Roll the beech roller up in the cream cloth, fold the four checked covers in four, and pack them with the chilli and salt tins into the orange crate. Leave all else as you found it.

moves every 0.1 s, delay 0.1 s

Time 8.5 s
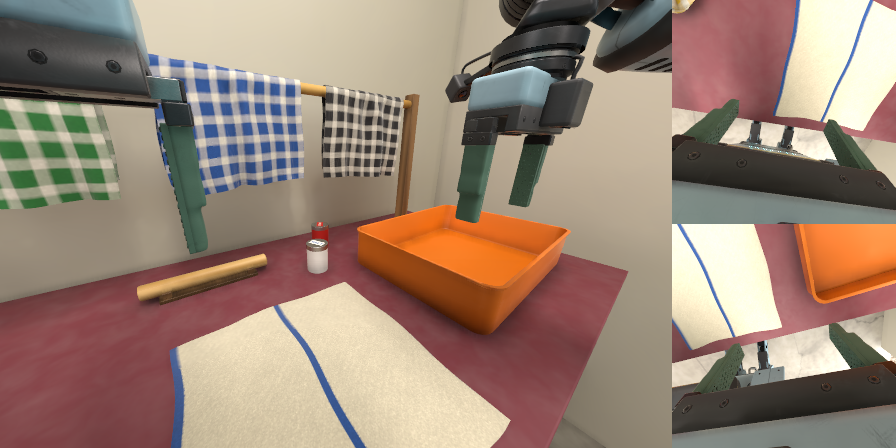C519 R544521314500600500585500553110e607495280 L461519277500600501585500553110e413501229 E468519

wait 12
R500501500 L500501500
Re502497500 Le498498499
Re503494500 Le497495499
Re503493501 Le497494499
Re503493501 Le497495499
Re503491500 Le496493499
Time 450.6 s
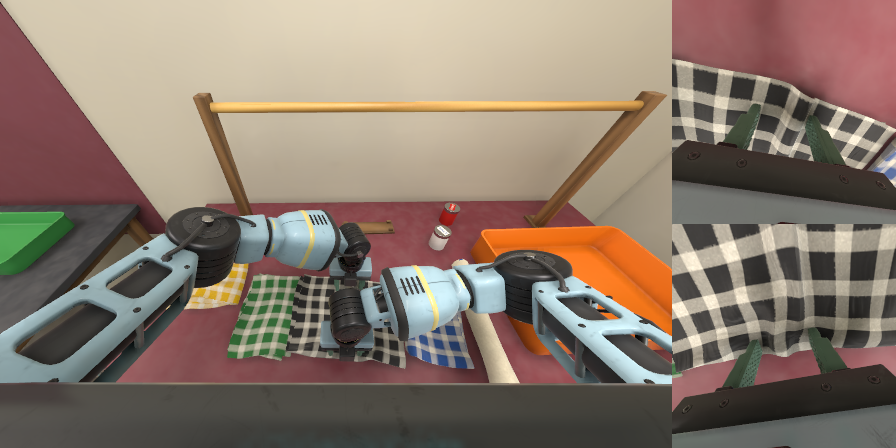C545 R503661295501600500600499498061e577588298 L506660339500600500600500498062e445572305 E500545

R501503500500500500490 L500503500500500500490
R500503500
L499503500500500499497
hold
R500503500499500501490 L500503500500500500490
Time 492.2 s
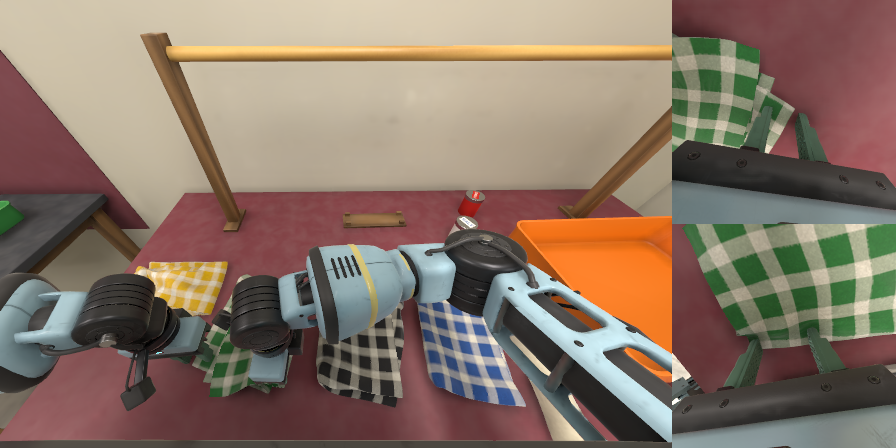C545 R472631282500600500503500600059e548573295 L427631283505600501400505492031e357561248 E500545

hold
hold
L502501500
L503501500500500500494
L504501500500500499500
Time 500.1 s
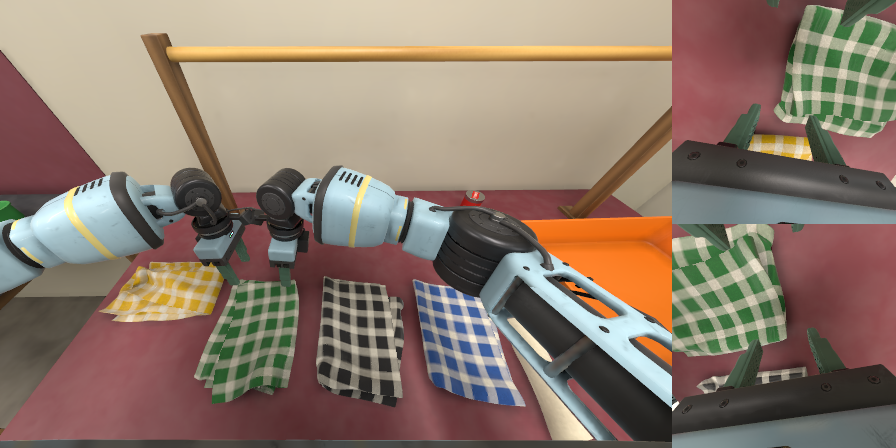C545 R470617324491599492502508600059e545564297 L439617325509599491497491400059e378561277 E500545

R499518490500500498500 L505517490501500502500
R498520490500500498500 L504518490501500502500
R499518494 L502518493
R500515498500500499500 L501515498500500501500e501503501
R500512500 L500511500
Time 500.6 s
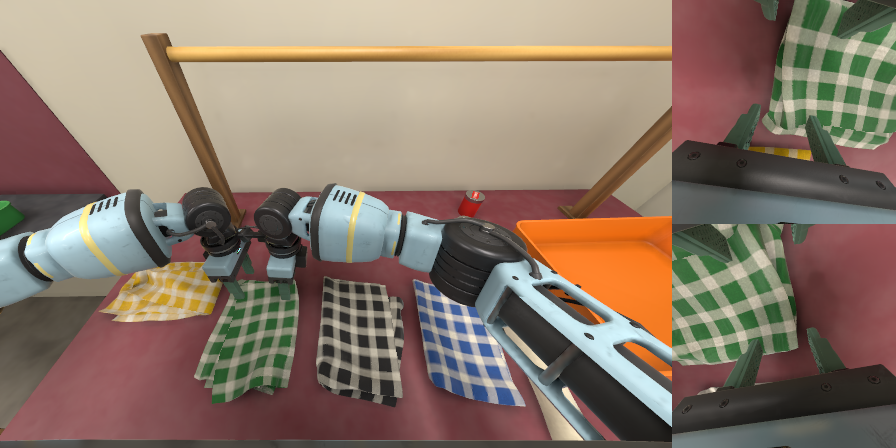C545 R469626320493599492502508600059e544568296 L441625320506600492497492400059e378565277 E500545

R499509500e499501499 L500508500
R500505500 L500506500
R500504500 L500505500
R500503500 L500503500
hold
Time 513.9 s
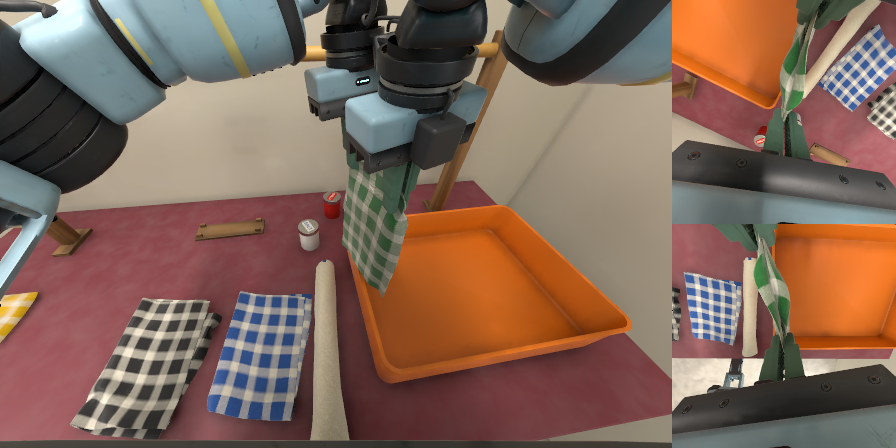C545 R516549304505599509592491539004e587511286 L504549329510599498409509460005e435520295 E500545

B506463467
B506463467
B506464468
B506465470
B506467472
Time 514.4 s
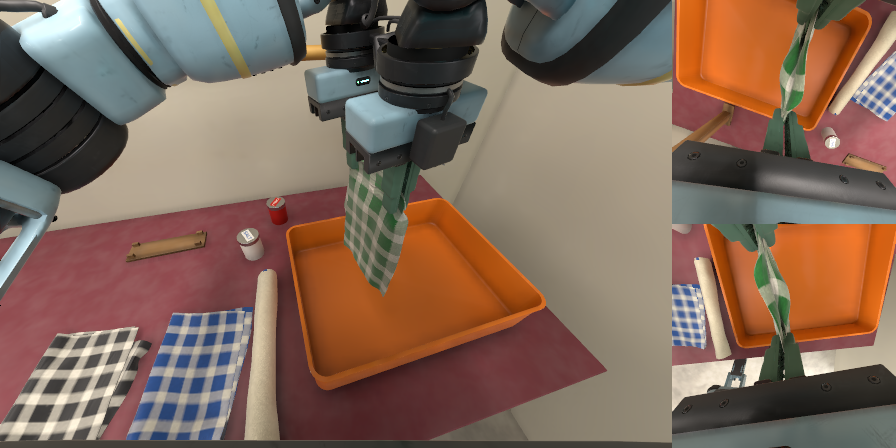C545 R516550304505599509592492539004e587511286 L504549329510599498409508460005e435520295 E500545

B505470474
B505474477
B504477480
B503481484
B502486487
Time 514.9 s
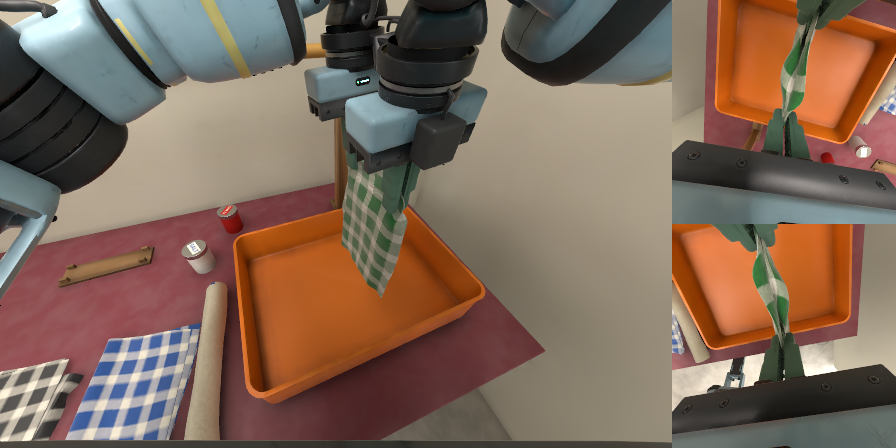C545 R516550304505599509592492539004e588510285 L504549329510599498409508460005e437520295 E500545

B502491491
hold
hold
hold
hold
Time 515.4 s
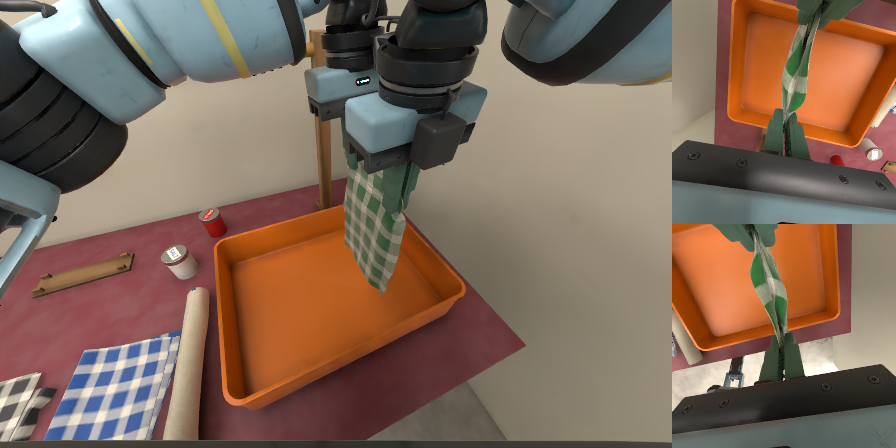C545 R516550304505599509592492539004e587510285 L504549329510599498409508460005e435520295 E500545

hold
hold
hold
hold
R500500500500500500500 L500500500500500500500
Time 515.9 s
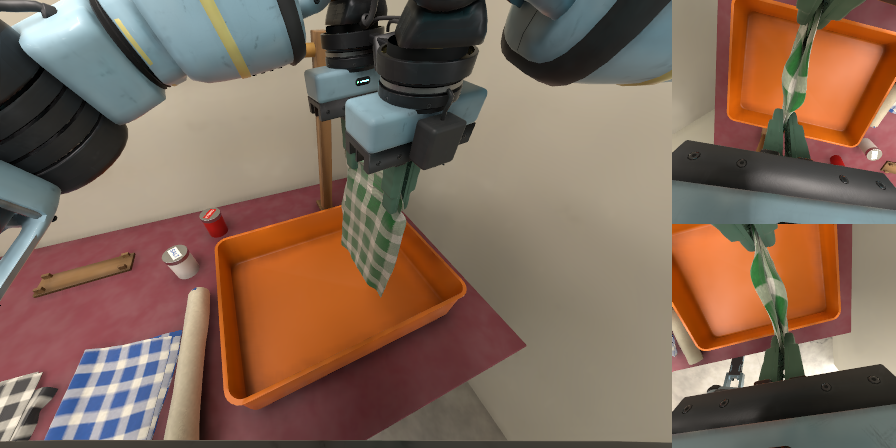C545 R516550304505599509592492539004e587510286 L504549329510599498409509460005e435520295 E500545

hold
hold
hold
hold
hold
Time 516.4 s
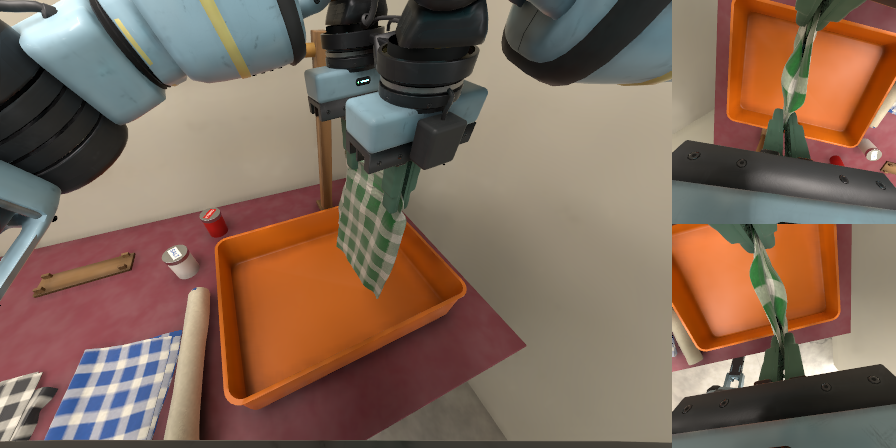C545 R516549304506599509592491539004e587510285 L504549329510599498409509460005e435520295 E500545

hold
hold
hold
hold
hold
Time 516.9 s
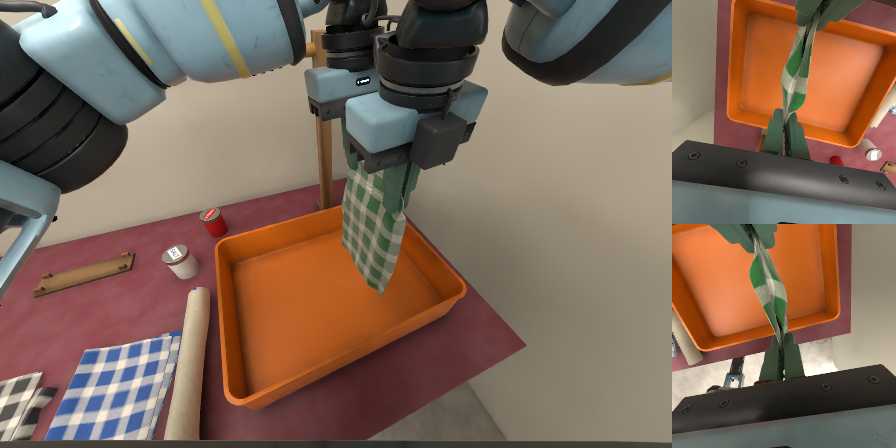C545 R516549304505599509592491539004e587510286 L504549329510599498409509460005e435520295 E500545

hold
hold
hold
hold
hold
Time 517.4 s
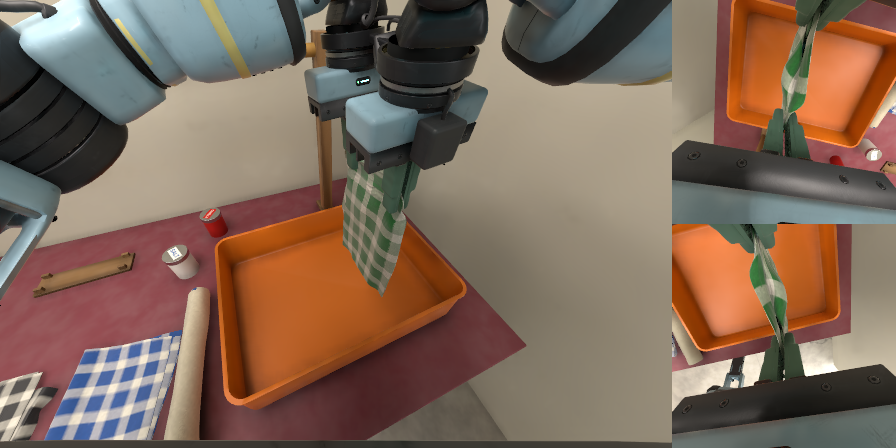C545 R516549304505599509592491539004e587510286 L504549329510599498409509460005e435520295 E500545

hold
hold
hold
hold
hold
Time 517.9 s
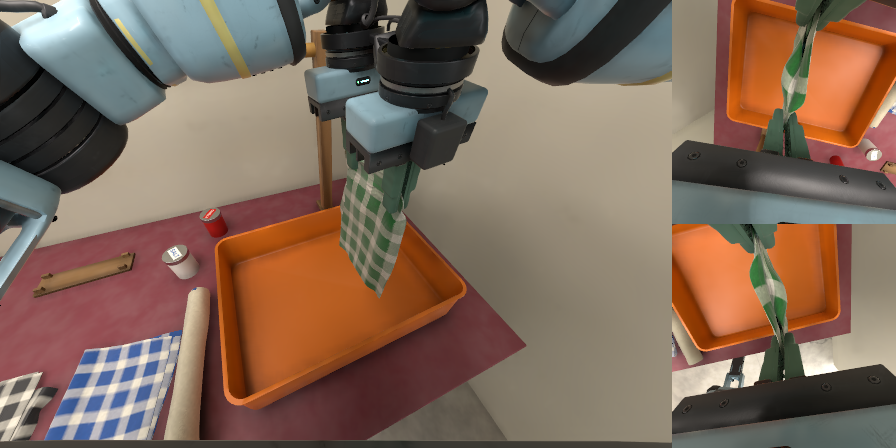C545 R516549304505599509592491539004e587510286 L504549329510599498409509460005e435520295 E500545

hold
hold
R505505504500500498500 L505505505501500498500
R510511510501500496500 L511511511502500496500
R516517515502500494500 L516517516503500495500
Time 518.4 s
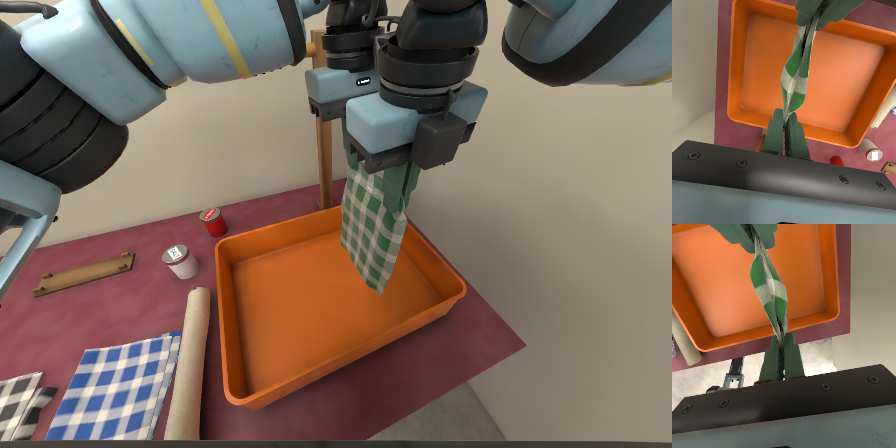C545 R517550305507599510592490539004e587511286 L505549330511599499409510460005e436520295 E500545

R520520517502500493500 L520520518504500493500
R521521516502500492500 L521520517504500492500
R521521514503500492500 L521520514504500492500
R521520512503500494500 L522519512504500494500
R522520511502500496500 L523519511503500496500
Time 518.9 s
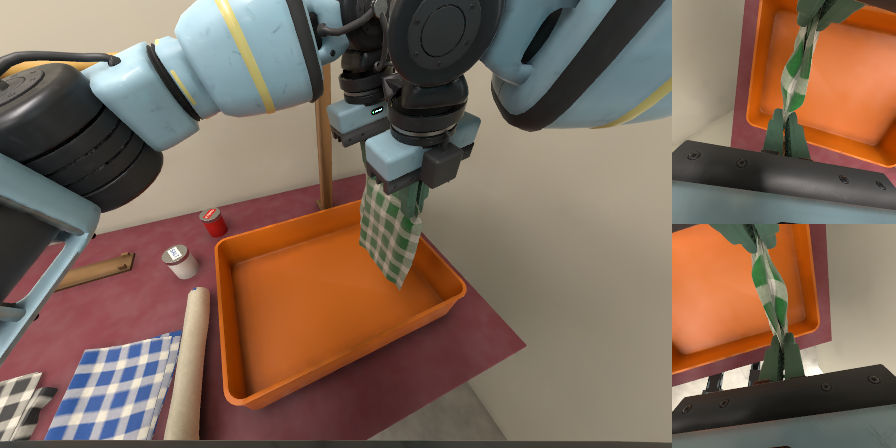C545 R528561314520597514589476538004e591516286 L516560338524597505411524461005e441529297 E500545

R523519510501500496500 L523519510502500496500
R523519509501500496500e513508497 L522518509502500496500
R519518508502500496500e511506497 L519518508502500496500
R515518506502500497500e508506498 L515518506502500496500
R509519503501500497500 L509518504501500497500
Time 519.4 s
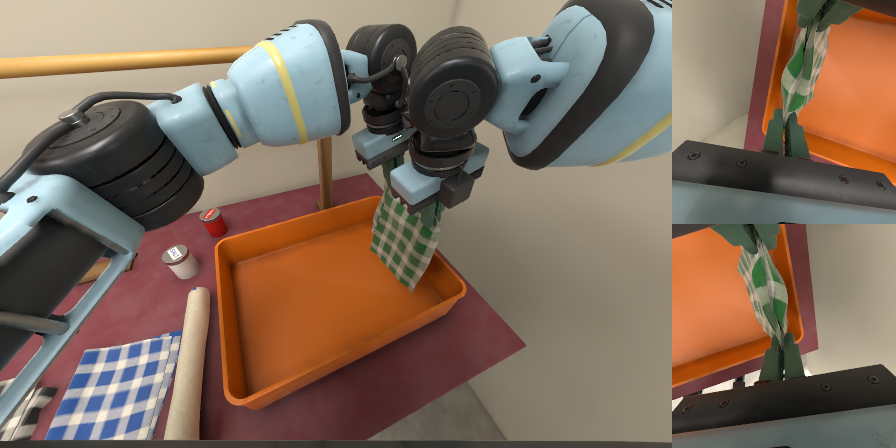C545 R538570319526595517588469537004e597520285 L527570343530595508413531462005e447534297 E500545

R503519501 L503518501501500498500
R496519498 L496519498
R491519496 L491520496
R486519494 L486519494
R484519493 L483519493
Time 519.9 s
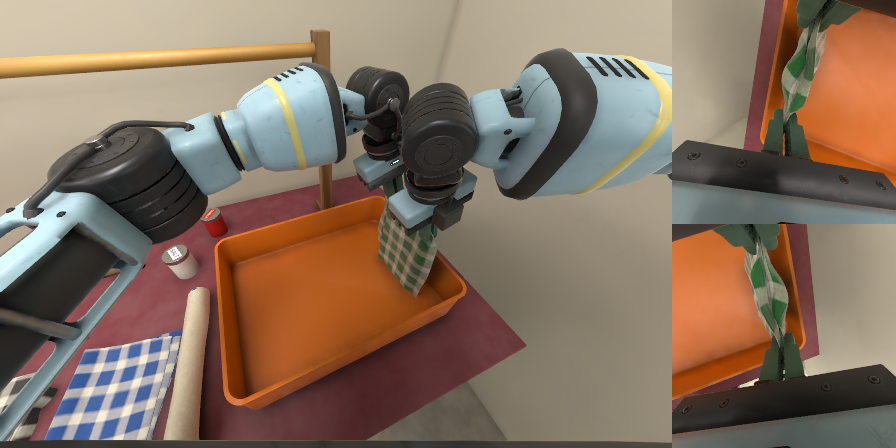C545 R538582318529594518587466537004e595525288 L527581343533594510414534462005e442541299 E500545

R480519491 L479519492
R477520490 L477519490
R476520489 L476519490
R477521489e476507510 L477520490
R478522490 L478522490
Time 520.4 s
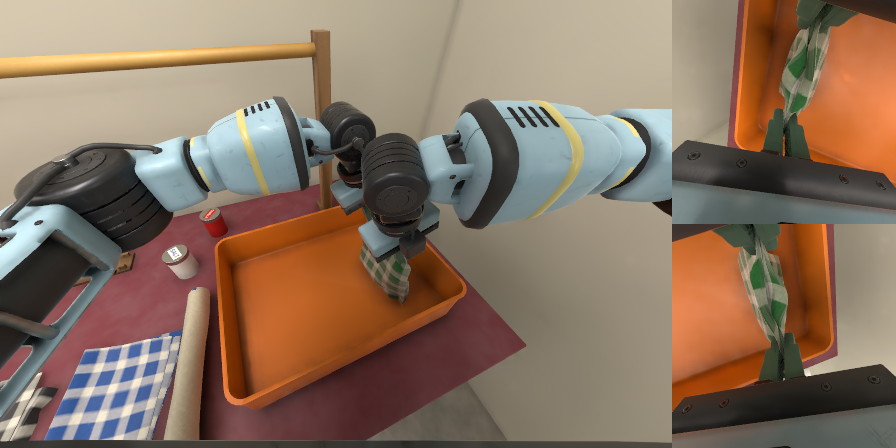C545 R528591314529594518587466537004e587529293 L516590339533594510414534462005e430545300 E500545

R478522490 L478522490
R478523490 L478523491
R478522491 L478522491
R479523491 L479523491
R480523491 L479522491
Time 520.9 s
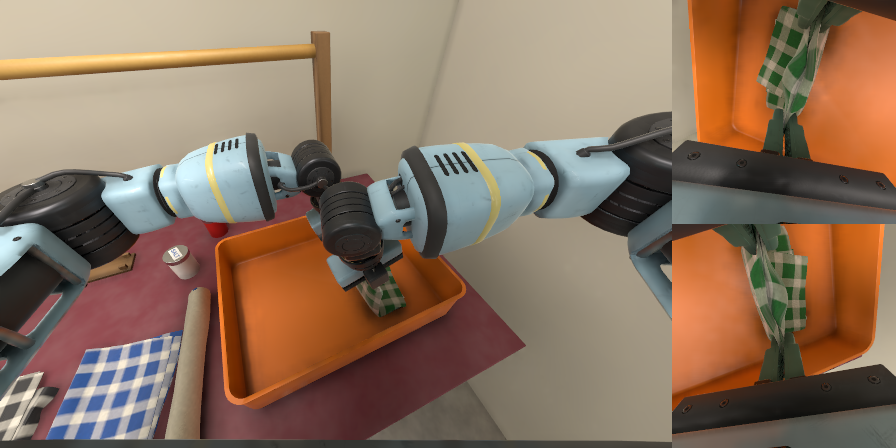C545 R515604309529594518587466537004e575536297 L504603334532594510414534462005e416552298 E500545

R480523491e475511504 L480523491
R480523491e475511503 L481523491500500499500
R482522492 L481522492
R483520493 L482520493
R484519493 L485519493
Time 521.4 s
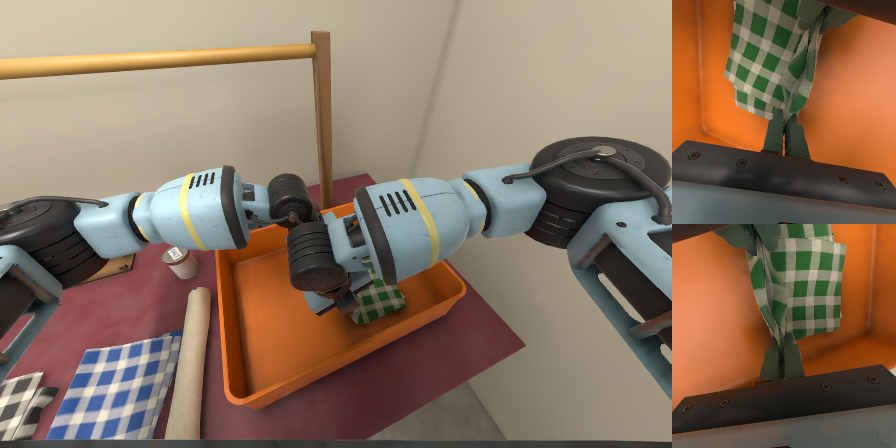C545 R505616305529594518587466537004e563543299 L494615329533594510414534462005e405559294 E500545

R485517494 L486517494
R487515494 L487515494
R489513494 L488513495
R491510496 L491510496
R494506498 L494506498
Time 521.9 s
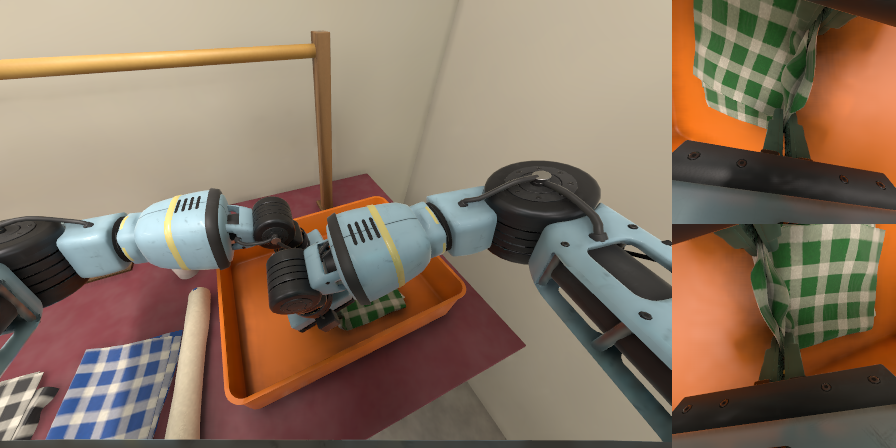C545 R497625301529594518587466537004e554550299 L486624325533594510414534462005e398563290 E500545

R497503498 L497503499
hold
hold
R500501500500501500520 L499502500500500501519
R500502500
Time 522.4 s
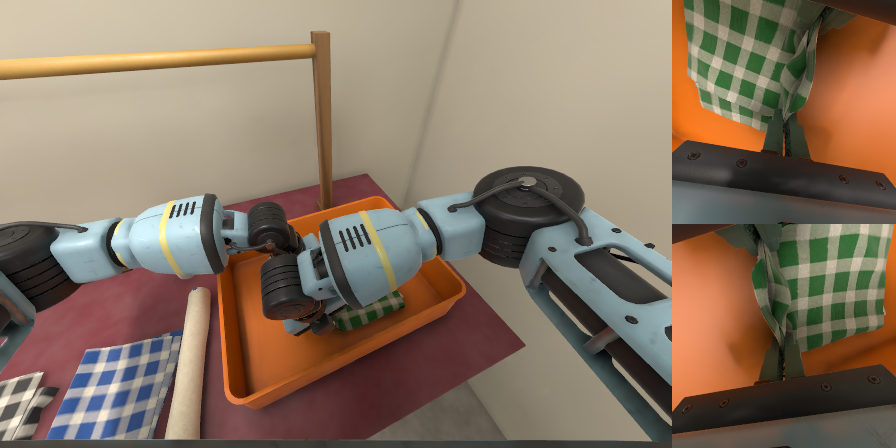C545 R495627301529594518587466537004e552551299 L484626325533594510414535462005e396564289 E500545

R499502499 L498503499
R497501499 L497502499
R495500498499500501500 L495501498499500500500
R493500497499500502500 L493501497499500501500e497495500
R491501496499499503500 L492500496499500503500e497495500
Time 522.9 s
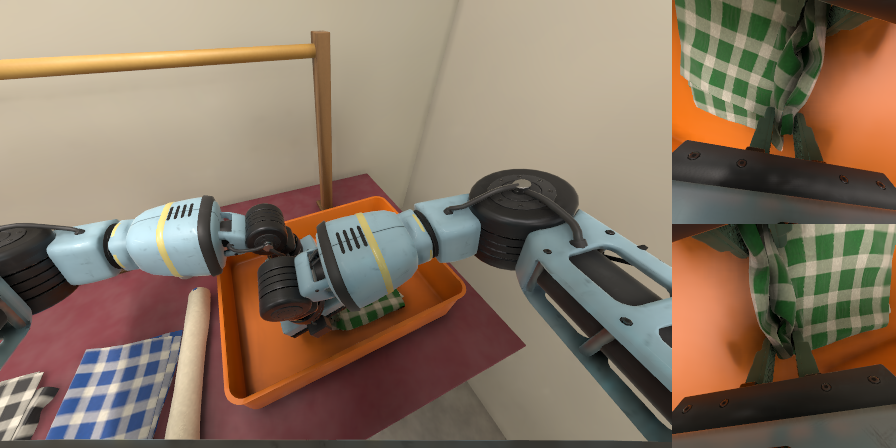C545 R494627300528594517587467536024e551552299 L482627324532594509414533462024e395564289 E500545

R490501496498499504500 L490499496498500504500e498495500
R489499496498500504500 L489499495498501504500
R488498495498500504500 L488499495498501505500
R488497494498500505500 L489497495498500506500
R490494495498500506500 L490494496497500506500
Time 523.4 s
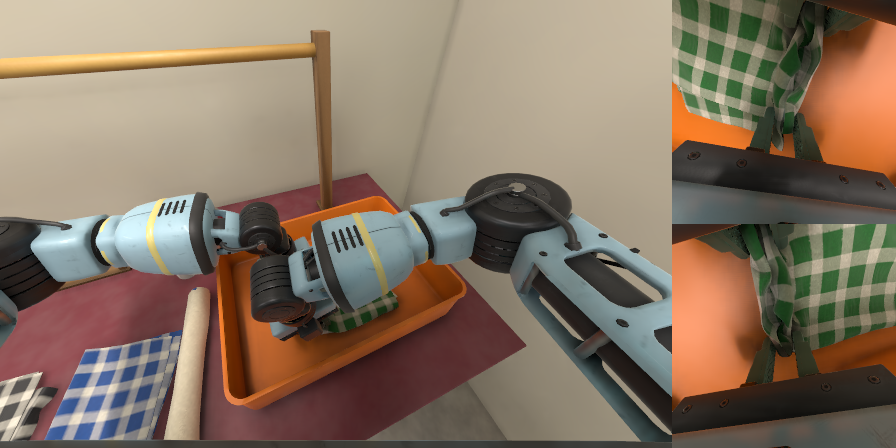C545 R488627297521597514589475538024e550553299 L477626321525597506411525462024e394561288 E500545

R492489497497500507500e506494501 L491489497497500506500
R493482498497500507500 L493482498497500507500
R496473498497500506500 L496473498497500507500
R499466499497500506500 L498467499498500506500
R500464500498500505500 L499464500498500506500
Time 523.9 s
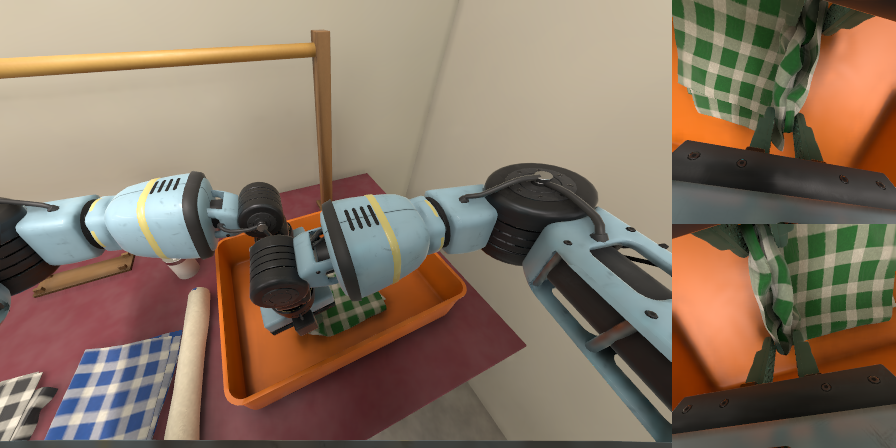C545 R484615296508599509591489539024e555548299 L473614320513599501409512461024e396553290 E500545

R500467500498500504500 L500466501498500505500
R500479500499500503500 L500479501
R500493500 L500493500
hold
hold
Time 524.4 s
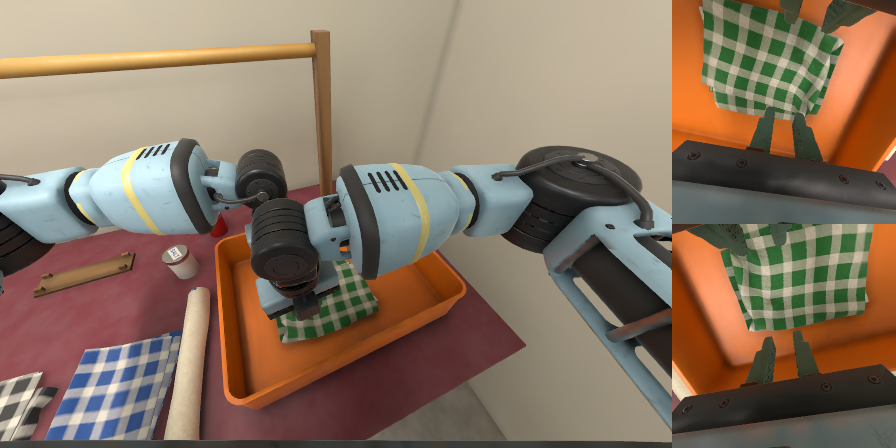C545 R484605296504600508592494539024e558544300 L473605320508600499408507460024e397547292 E500545

hold
hold
R499494497499497501503 L496494497499497501503
R499487494499493502509 L491488494498493503509
R498483493499490504500 L487483490498489504500
R497483492499487504503e507492499 L485483487497487504503e490485495
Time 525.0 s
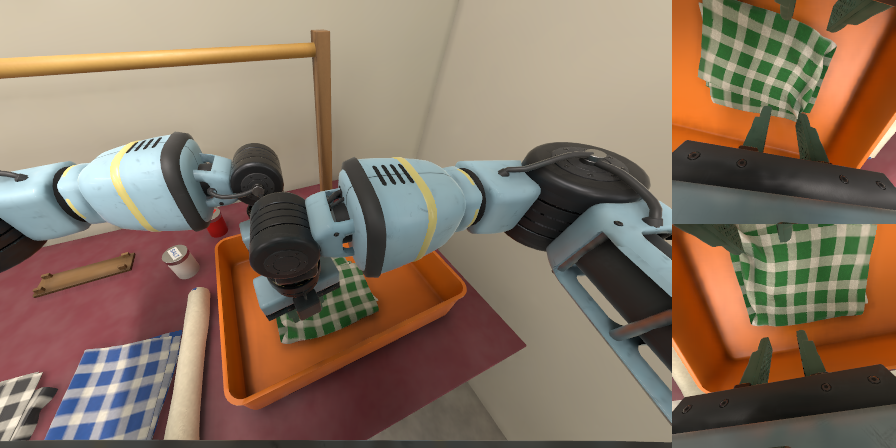C545 R484602294501600507589496545033e559543299 L471601318506600498411504454033e397546291 E500545

R497489492499485503500e502493499 L484488486498486502500
R496496494500485501503 L485495486500485501503
R496499495501485500500 L485500486501485500500
R496500495501485500500 L485501486501485499500
R496500496501485500500 L486500486501485499500
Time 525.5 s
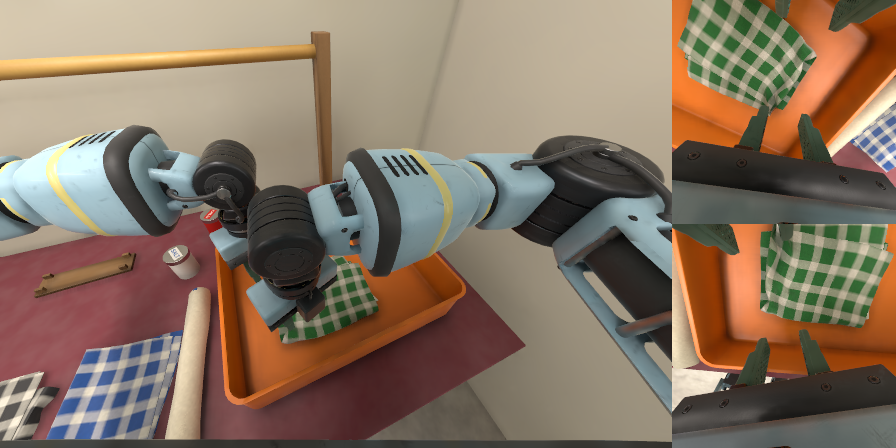C545 R482598291496600506573499568039e560542299 L463598310504600498427502432039e389542287 E500545

R495500496502485500505 L486500485501485499505
R495500496502485499500 L486500485501485499500
R495500496502485499500 L486500485501485499500
R495500497502485500500 L487500484501485499500
R495500497501485500504 L487500483501485499505
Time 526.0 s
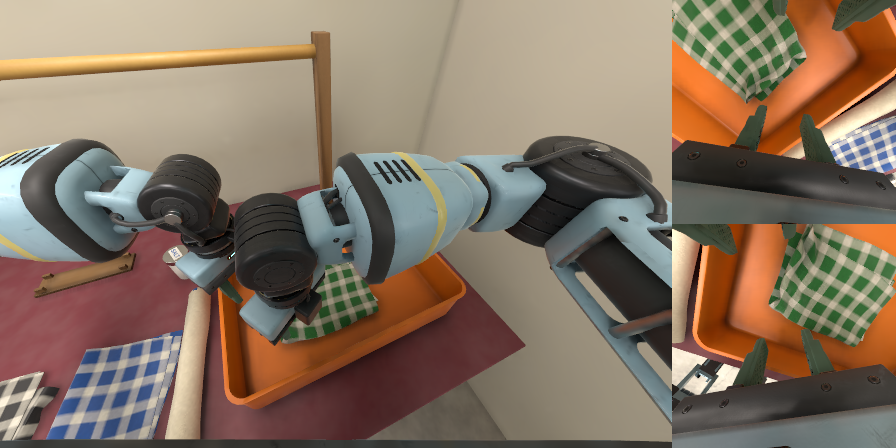C545 R479598289495600508549495587044e558542299 L454598301507600503452506412044e377542278 E500545

R495500497501485499500 L487500483501485499500
R494500497502486499503 L487500484501485499500
R494500497502486500500 L487500483501485499500
R494500497501486500500 L488500483501485500503
R495500498501488500500 L491500486501488500500
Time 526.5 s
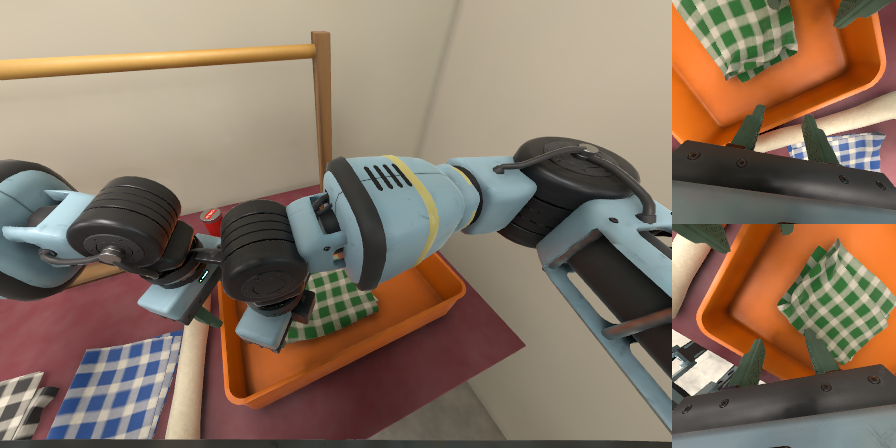C545 R476598287493599509523493597051e555542299 L447598292507599507479508403052e369543269 E500545

R496500499501492500500 L494500491501492500500
R498500499500496500500 L496500495
R500500500500499500500 L499500498500499500500
L500500500
hold
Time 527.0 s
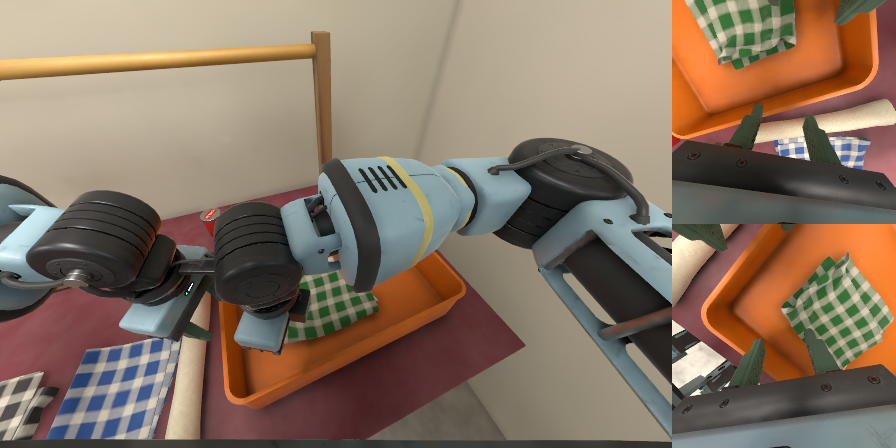C545 R475598287493599509516492598051e554542299 L446598290507599509486510401052e367543267 E500545

hold
B497504506
B492510517
B486517530
B480523540
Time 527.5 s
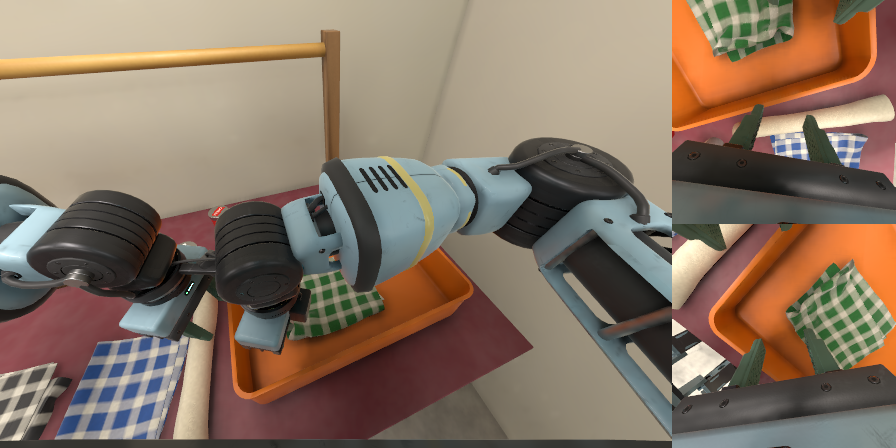C545 R475598287492599509516492598051e553542299 L445598289507599508486509401052e367543266 E500545

B476528548
B474531553
B472532556
B472531555
B474529552
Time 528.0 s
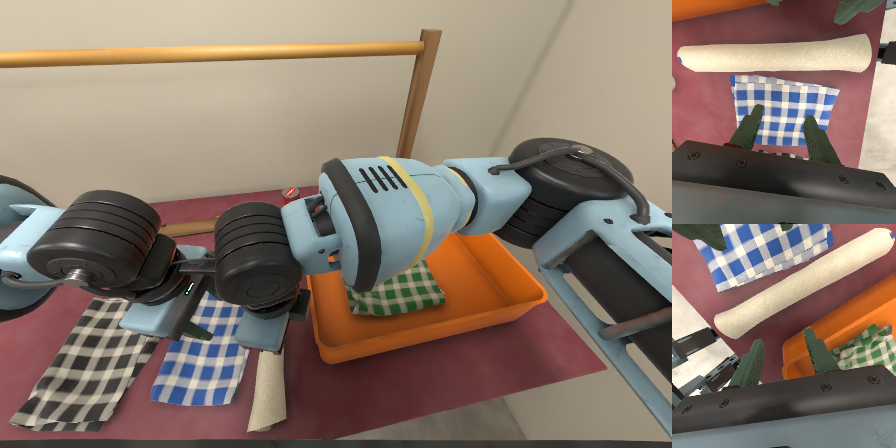C545 R475598287493599509516492598051e558542299 L446598290507599509486509401052e371543271 E500545

B478526546
B483521537
B488515526
B493508514
hold
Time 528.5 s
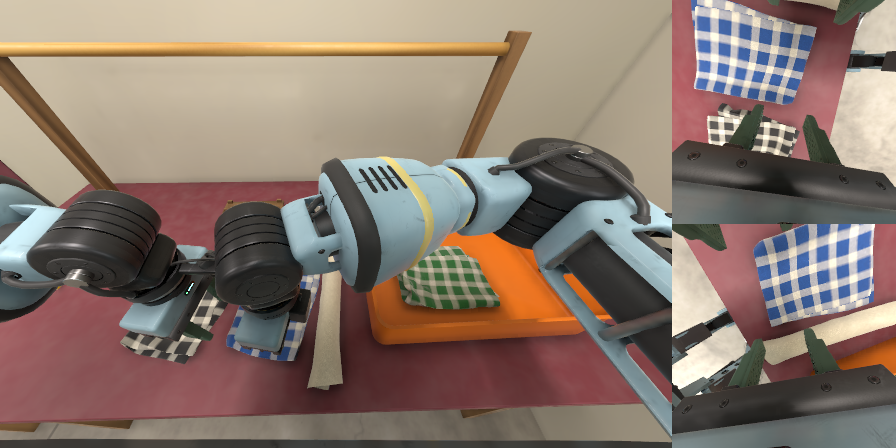C545 R475598287493599510516492598051e555542300 L446598290507599509486510401052e368543267 E500545

hold
hold
hold
hold
hold
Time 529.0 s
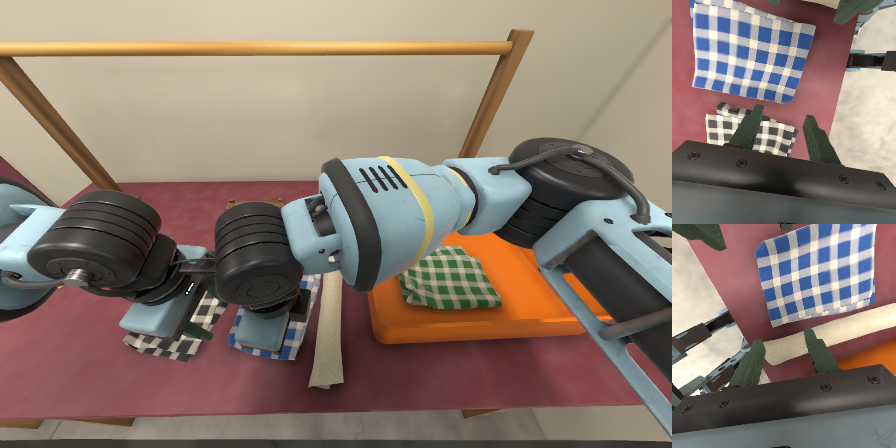C545 R475598287493599509516492598051e554542299 L446598290507599509486509401052e367543267 E500545

hold
hold
R499511500 L500511501
R497523499500501499503 L499524502500501500500
R496534498 L499534503
R496538499 L499538503500501500503
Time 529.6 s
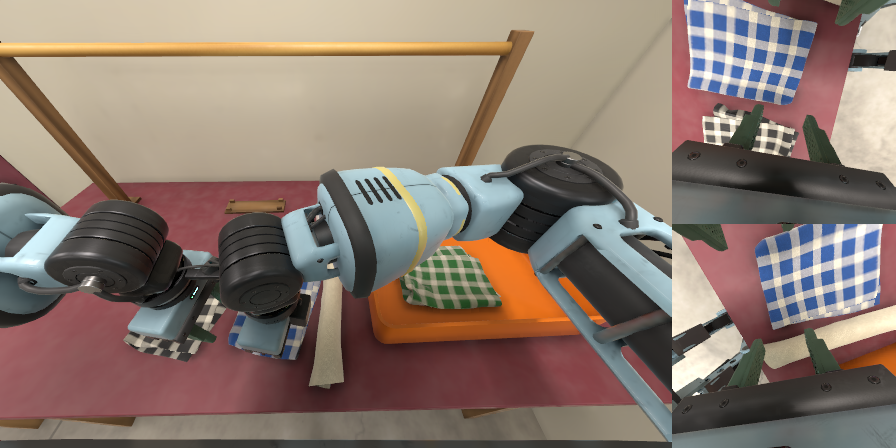C545 R475603287493599509517492598054e553545299 L445603290507599508485509402052e367546267 E500545

R497538499500501499500 L500538502500502500500
R497534499 L500534502500502501500e504513504
R498529499500501499500 L500529502
R498524499500501499500e493511498 L500524501500501500500
R499519499e496506499 L500519500
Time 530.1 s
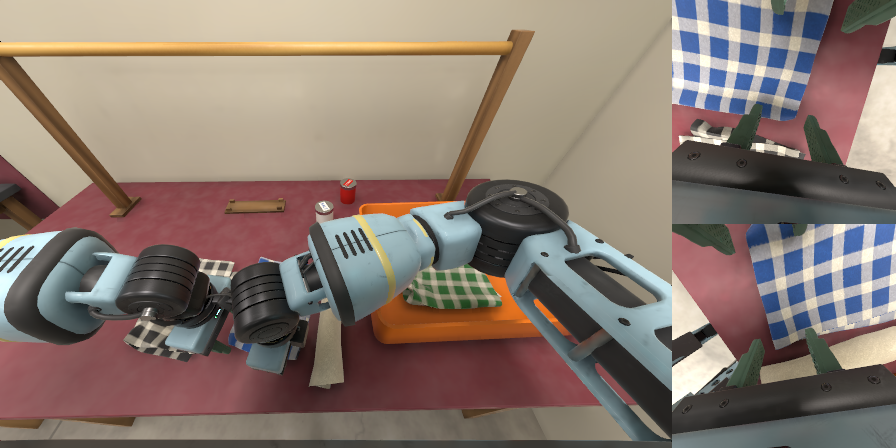C545 R473623286496599509518492598054e549557298 L445623292506600508483509402055e369556268 E500545

R500515500 L500515500
R500511500 L500511500
R500508500 L500508500
R500506500 L500506500
R500505500 L500505500
